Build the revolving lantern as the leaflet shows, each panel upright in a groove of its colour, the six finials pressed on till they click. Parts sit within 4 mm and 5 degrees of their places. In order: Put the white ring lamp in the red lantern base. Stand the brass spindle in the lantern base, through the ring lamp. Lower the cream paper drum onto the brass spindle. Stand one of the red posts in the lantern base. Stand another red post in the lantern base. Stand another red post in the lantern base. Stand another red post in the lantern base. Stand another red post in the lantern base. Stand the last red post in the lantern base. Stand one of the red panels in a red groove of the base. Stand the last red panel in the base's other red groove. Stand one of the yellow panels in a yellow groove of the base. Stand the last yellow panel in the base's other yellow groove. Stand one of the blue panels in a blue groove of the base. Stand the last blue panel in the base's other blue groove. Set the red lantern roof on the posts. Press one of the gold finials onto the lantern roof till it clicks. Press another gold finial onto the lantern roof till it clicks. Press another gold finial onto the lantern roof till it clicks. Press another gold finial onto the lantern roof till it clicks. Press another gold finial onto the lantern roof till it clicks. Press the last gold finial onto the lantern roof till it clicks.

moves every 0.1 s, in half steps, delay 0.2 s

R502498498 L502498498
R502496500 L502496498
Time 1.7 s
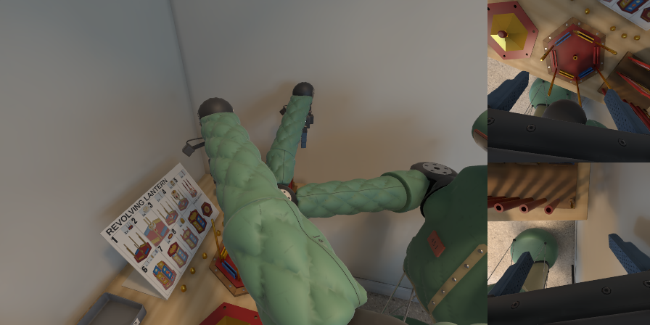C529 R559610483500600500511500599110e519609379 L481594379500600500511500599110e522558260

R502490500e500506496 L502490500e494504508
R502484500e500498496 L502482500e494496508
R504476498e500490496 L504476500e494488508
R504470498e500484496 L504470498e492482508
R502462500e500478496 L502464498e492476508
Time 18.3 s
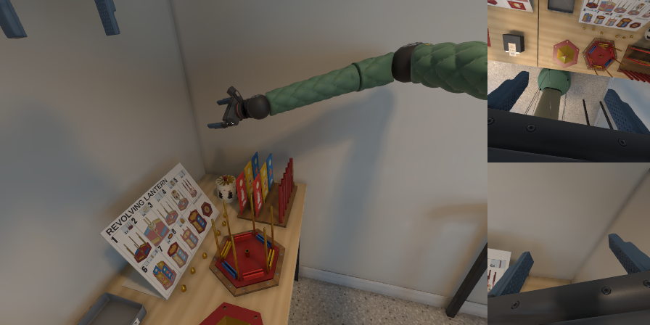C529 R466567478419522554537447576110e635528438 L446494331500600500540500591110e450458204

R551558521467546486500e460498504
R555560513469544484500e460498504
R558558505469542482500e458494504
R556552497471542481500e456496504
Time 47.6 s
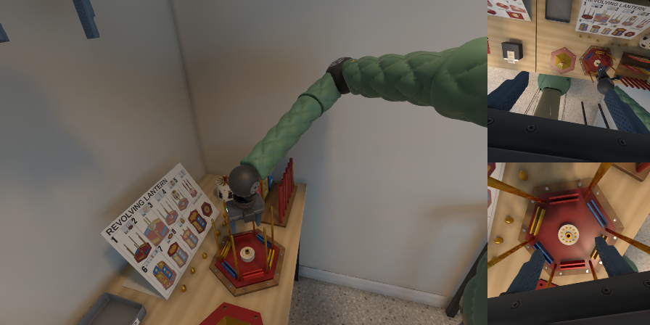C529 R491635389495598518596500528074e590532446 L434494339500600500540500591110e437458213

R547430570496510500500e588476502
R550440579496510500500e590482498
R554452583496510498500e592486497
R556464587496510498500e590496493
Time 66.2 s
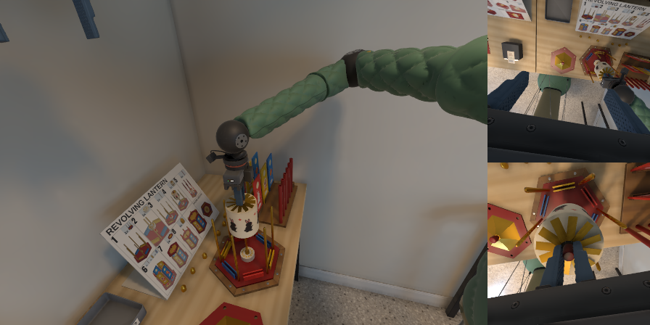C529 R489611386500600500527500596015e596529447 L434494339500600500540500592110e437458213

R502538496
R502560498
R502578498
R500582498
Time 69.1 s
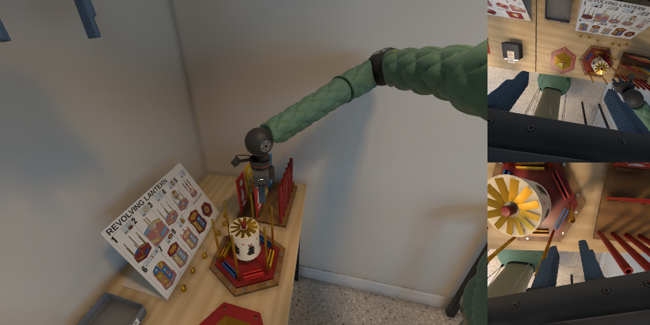C529 R511624410500600500503500600030e628529445 L434494339500600500540500592110e437458213

R557500559500482500500
R540518538502486500500
R523544519502490500500
R506558504
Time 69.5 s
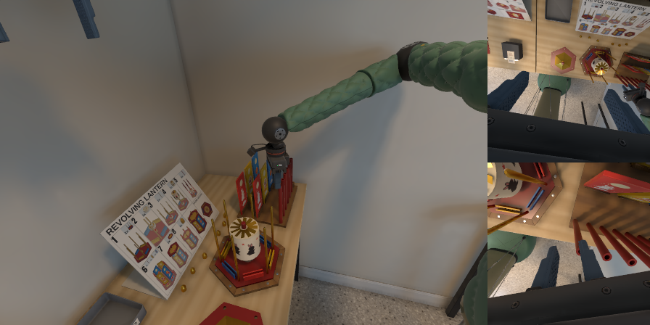C529 R524624424500600500489500599030e643528442 L434494339500600500540500592110e437458212

R500560498e461506512
R500544496e466506508
R502520498
hold
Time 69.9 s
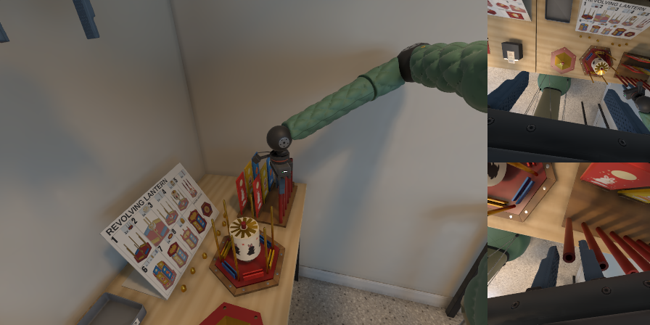C529 R525636426500600500486500599030e640529443 L434494339500600500540500591110e437458213

R502494496500500500500
hold
R500496496500500500470
R500498498
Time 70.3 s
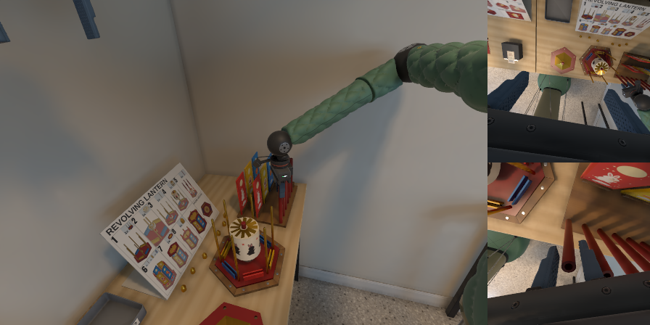C529 R525637426500600500486500599030e640529443 L434494339500600500540500591110e437458212

hold
hold
hold
hold
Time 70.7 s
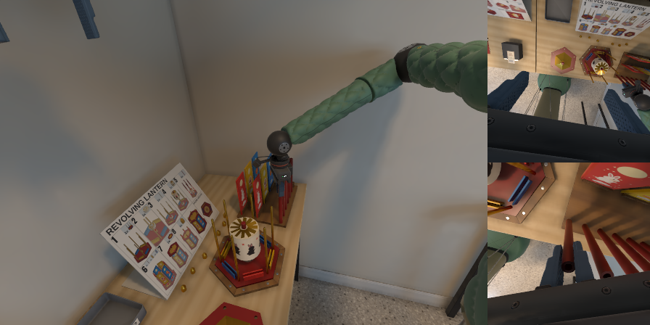C529 R525637426500600500486500599015e640529443 L434494339500600500540500592110e437458213

R502484496
R502458496
R498434494
R495420490
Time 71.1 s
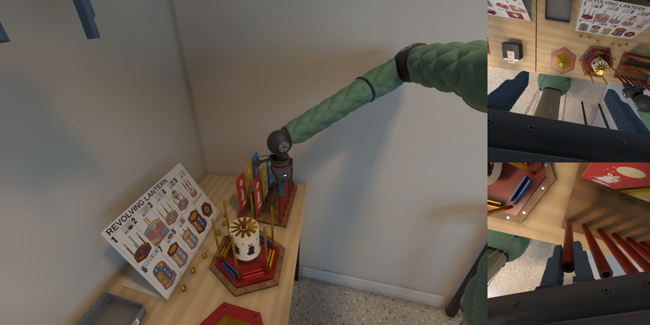C529 R525634426500600500486500599014e641529442 L434494339500600500540500591110e437458212

R485414475
R470416454
R455422434
R448426425
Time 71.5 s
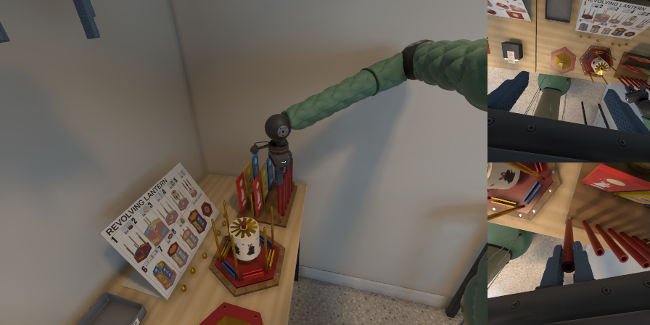C529 R522618421500600500486500599014e642527442 L434494339500600500540500592110e437458212

R446430419e419494518
R446434419e413488518
R446438419
R444440415
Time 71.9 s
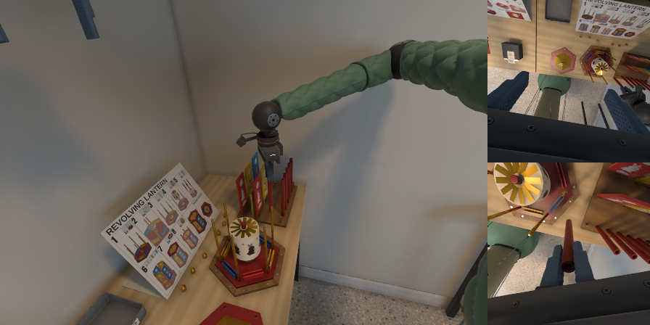C529 R512606408500600500486500599014e633526444 L434494339500600500540500592110e437458213

R444444413
R440446413
R440448415e386484504 Le497510518
R440450413e384480498
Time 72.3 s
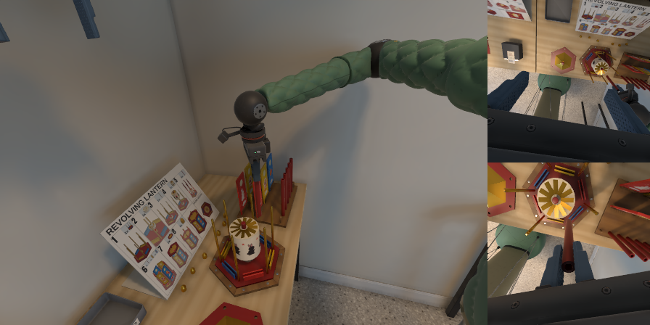C529 R501594391500600500486500599014e615524447 L434494339500600500540500591110e437458213

R442454411
R442460411
R448468419
R461486440
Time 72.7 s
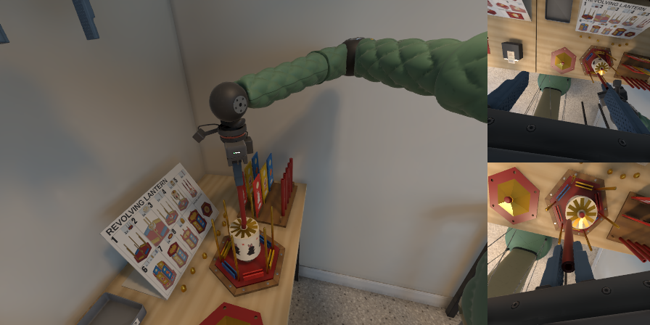C529 R487584371500600500486500599014e587519446 L434494339500600500540500592110e437458213

R478498463
R491500482
R500498494
hold
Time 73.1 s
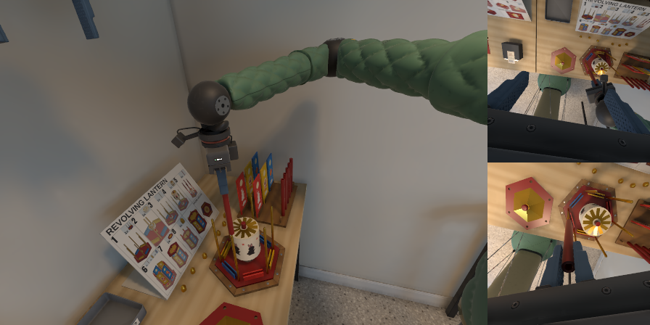C529 R481583363500600500486500599014e576519444 L434494339500600500540500591110e438458213

hold
R500508496e486502495
R500520496
R500532496
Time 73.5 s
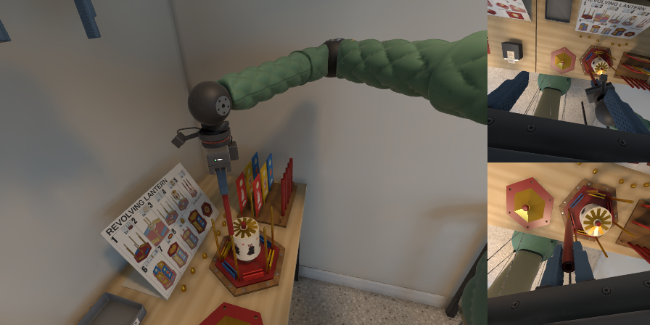C529 R481583363500600500486500599014e576519444 L434494339500600500540500591110e438458213

R502542496
R502566496
R502588498e484540497 Le495510516
R502604498e482542495
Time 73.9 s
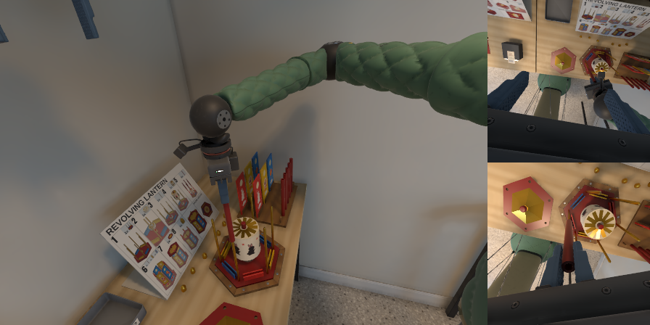C529 R481593363500600500486500599014e575523444 L434494339500600500540500592110e438458213

R502608496
R500610496
R502608498
R502602498e479548489
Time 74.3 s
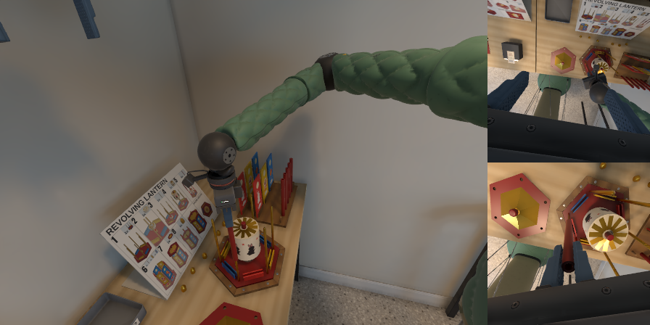C529 R481613363500600500486500599014e574529444 L434494339500600500540500591110e437458213

R502588496e480538491
R502564496
R502542496
R500516498
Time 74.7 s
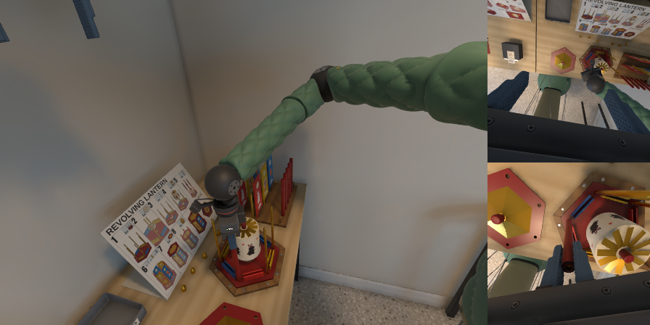C529 R481635363500600500486500599014e571540442 L434494339500600500540500591110e437458213

hold
hold
hold
R500498498
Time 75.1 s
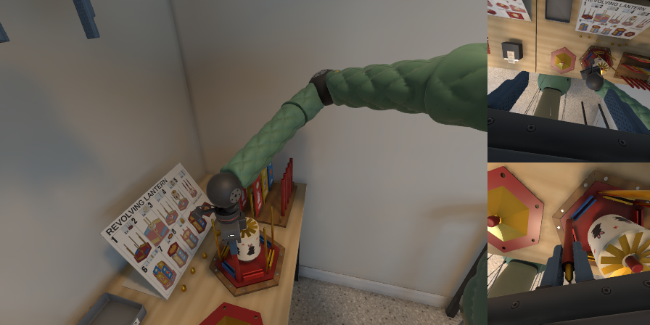C529 R481637363500600500486500599014e571541442 L434494339500600500540500591110e437458213

hold
hold
hold
R502498498500500500516
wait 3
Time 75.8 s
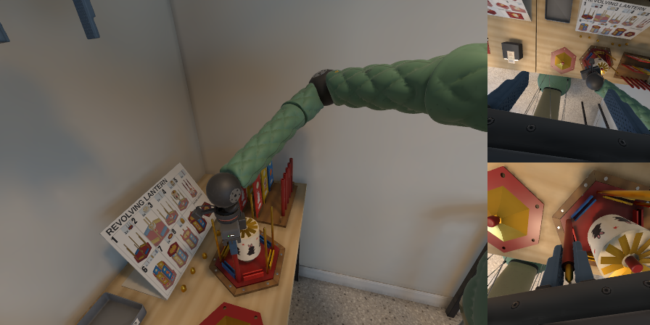C529 R481637363500600500486500599026e571542442 L434494339500600500540500591110e437458213

R500494496
R500474496
R502450496
R502426498
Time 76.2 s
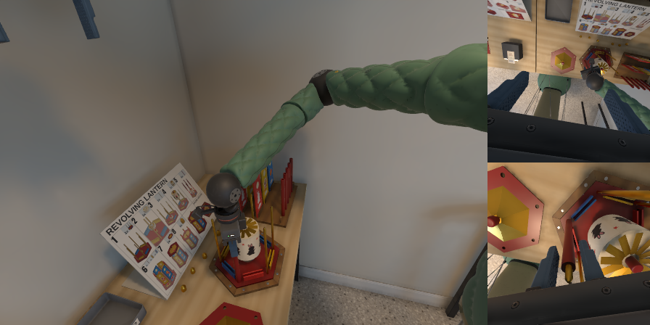C529 R481636363500600500486500599030e571541442 L434494339500600500540500591110e437458213

R502414496e502466504
R504428502e504468504
R511454511
R528480535
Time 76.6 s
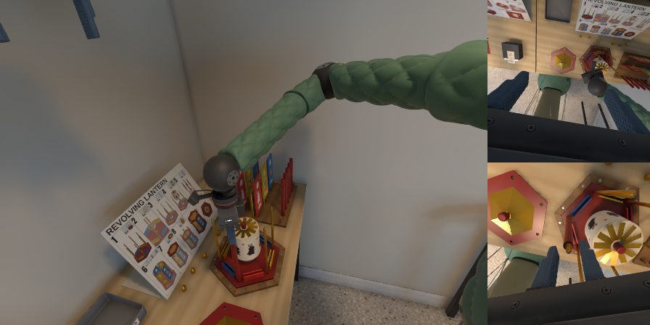C529 R481621363500600500486500599030e573534443 L434494339500600500540500591110e437458213

R541490560
R556496579
R562496587e596490511
R564496589e596486507
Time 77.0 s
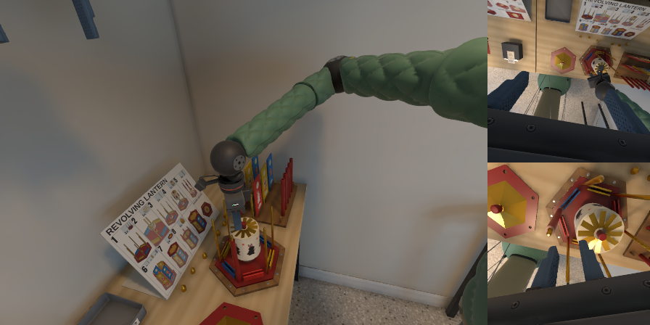C529 R487618372500600500486500599030e583533445 L434494339500600500540500591110e437458213

R562496587
R562500587
R562500587
R562500589
